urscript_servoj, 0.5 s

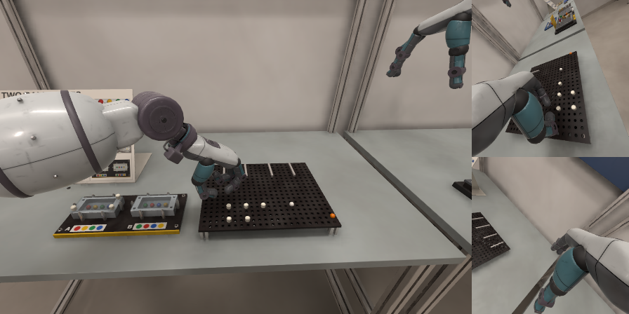R joints 55 89 18 94 89 -90 4, 602 -676 1138, 0 0 -100, 100 0 0, 119, tips 21 -14 152, 30 130 154, 6 130 155. L joints 126 23 -87 101 95 -56 -8, 673 -170 876, 0 1 -100, -10 100 1, 7, tips 24 -39 133, 26 -77 136, 9 -54 93. Torso joints 273. Base. Head -23 31. Camera 263 -36 1244, 79 -34 -52, -39 -92 0
servoj([0.9606, 1.5591, 0.3160, 1.6416, 1.5557, -1.5652, 0.0651]) # right
rq_move(0) # right
set_thumb([0.021, -0.014, 0.152]) # right
set_index([0.030, 0.130, 0.154]) # right
set_middle([0.006, 0.130, 0.155]) # right
servoj([2.2026, 0.4097, -1.5243, 1.7626, 1.6641, -0.9823, -0.1460]) # left
rq_move(241) # left
set_thumb([0.024, -0.039, 0.133]) # left
set_index([0.026, -0.077, 0.136]) # left
set_middle([0.009, -0.054, 0.093]) # left
set_torso([0.273])
set_base([0.000, 0.000, 0.0000])
set_head([-0.4048, 0.5430])

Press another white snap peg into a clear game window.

servoj([0.9621, 1.5519, 0.3182, 1.6429, 1.5502, -1.5689, 0.0648]) # right
servoj([2.1877, 0.3882, -1.5627, 1.7795, 1.5954, -0.9312, -0.0587]) # left
rq_move(240) # left
set_thumb([0.024, -0.038, 0.133]) # left
set_index([0.026, -0.076, 0.135]) # left
set_middle([0.008, -0.054, 0.093]) # left
set_torso([0.274])
